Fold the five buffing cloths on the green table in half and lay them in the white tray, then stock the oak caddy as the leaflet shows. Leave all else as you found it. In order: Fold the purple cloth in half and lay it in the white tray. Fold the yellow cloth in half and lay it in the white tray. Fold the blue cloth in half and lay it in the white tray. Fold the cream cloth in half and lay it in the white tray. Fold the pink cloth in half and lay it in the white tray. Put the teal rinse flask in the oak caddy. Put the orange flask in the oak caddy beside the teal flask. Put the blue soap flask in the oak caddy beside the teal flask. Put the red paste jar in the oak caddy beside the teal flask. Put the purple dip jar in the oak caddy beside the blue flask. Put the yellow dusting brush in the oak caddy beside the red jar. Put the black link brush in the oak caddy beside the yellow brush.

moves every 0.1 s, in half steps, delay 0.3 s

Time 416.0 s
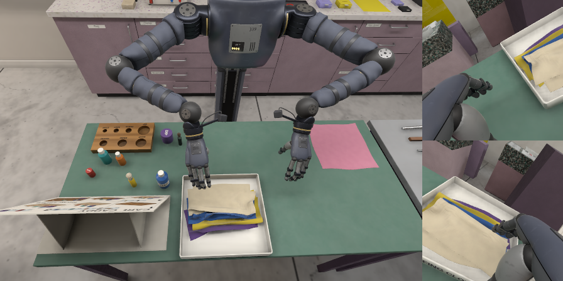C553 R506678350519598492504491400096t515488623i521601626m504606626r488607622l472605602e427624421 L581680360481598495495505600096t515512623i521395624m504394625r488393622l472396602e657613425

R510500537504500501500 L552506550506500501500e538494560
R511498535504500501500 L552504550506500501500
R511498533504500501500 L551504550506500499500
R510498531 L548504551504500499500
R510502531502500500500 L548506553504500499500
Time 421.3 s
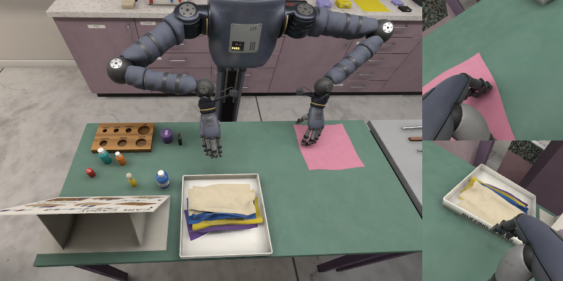C553 R517680382519598500504500400096t515488623i521602625m504606626r488607622l472605602e427627422 L614699412481598509494489599096t515512623i521395624m504392625r488393622l472396602e680613475

L449506501
L449506501
L447506501m502503501e478516440
L447506501e478514440
L449506501m501503501e474514441
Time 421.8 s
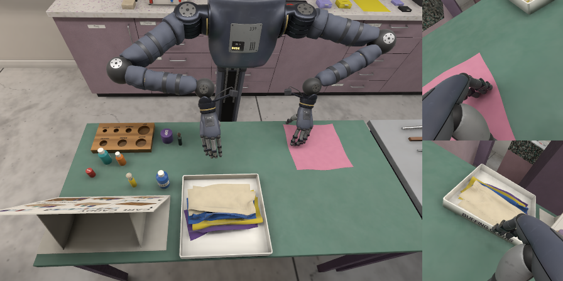C553 R517680382519598500504500400096t515488623i521602625m504606626r488607622l472605602e427627422 L601699412481598510495489599096t515512623i521395624m505393625r488393622l472396602e677616461

L449506501
L449506501
L451506501m502502501
L452506502
L452506502m503501500
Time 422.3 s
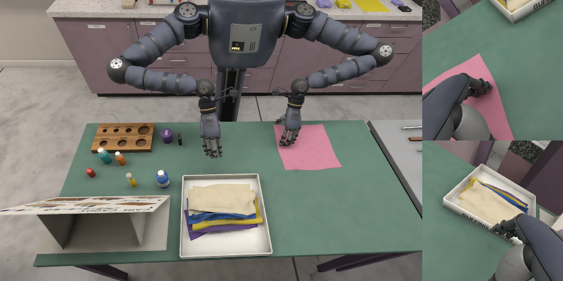C553 R517680382519598500504500400096t515488623i521602625m504606626r488607622l472605602e427627422 L588699411481598509495489599096t515512623i521395624m504394625r488393622l472396602e671620446

L454506502
L457506501e466512460
L459504499
L463504500m502501501
L465504501
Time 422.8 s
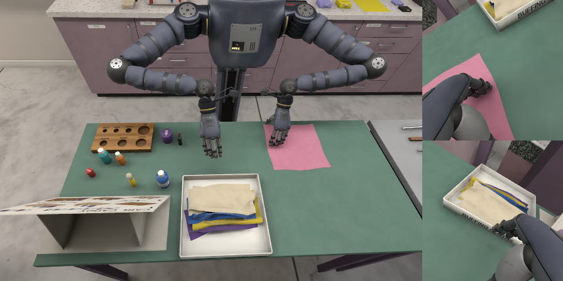C553 R517680382519598500504500400096t515488623i521603625m504606626r488607622l472605602e427627422 L577699411481598510495489599096t515512623i521395624m504394625r488393622l472396602e663625435

L467504501m502500501
L471504502
L475506501
L479504502
L485498503m502501501
